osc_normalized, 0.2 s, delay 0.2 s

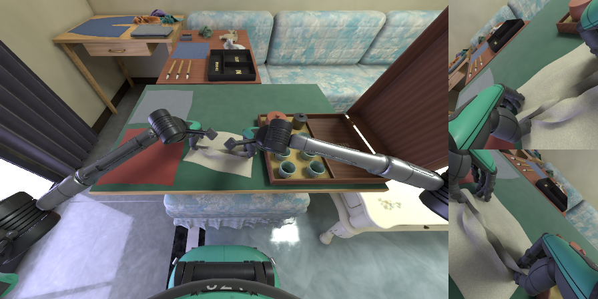R 486 -86 775, 0 -1 -100, 98 17 0, 1, tips 15 28 124, 21 44 123, 4 45 125, -13 47 122, -27 49 109. L 512 101 779, 0 0 -100, -99 16 0, 39, tips 16 -35 122, 21 -95 127, 4 -83 125, -13 -88 122, -28 -90 109. Base. Head 0 42. Camera 168 0 1218, 59 0 -81, 0 -100 0

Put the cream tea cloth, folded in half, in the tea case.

[0.000, 0.000, 0.000, 0.000, 0.000, 0.000, 1.00, 0.000, 0.000, 0.000, 0.000, 0.000, 0.000, 0.000, 0.000, 0.000, 0.000, 0.000, 0.000, 0.000, 0.000, 0.000, 0.011, 0.000, 0.015, 0.000, 0.000, 0.000, 0.14, -0.006, 0.033, 0.013, 0.000, -0.012, -0.013, -0.001, 0.035, -0.001, -0.002, 0.035, 0.004, -0.001, 0.039, 0.000, 0.000, 0.000, 0.000, 0.000, 0.000]
